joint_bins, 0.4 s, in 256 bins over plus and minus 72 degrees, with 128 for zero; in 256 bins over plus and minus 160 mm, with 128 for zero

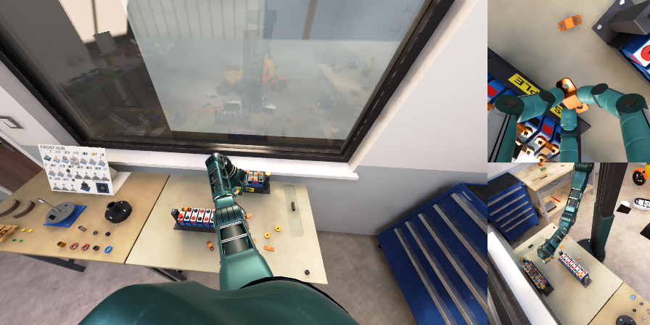R joints -50 45 52 -44 -101 -87, 477 344 1022, 6 -4 -100, -65 76 -7, 17, tips 0 -15 152, 17 10 152, -13 8 153. Torso joints 835. Base. Head 34 46. Camera 96 46 1731, 57 39 -72, 56 -83 0

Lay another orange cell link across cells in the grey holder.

106 122 138 127 117 133 3 128 128 128 128 128 128 128 128 128 128 128 128 128 128 128
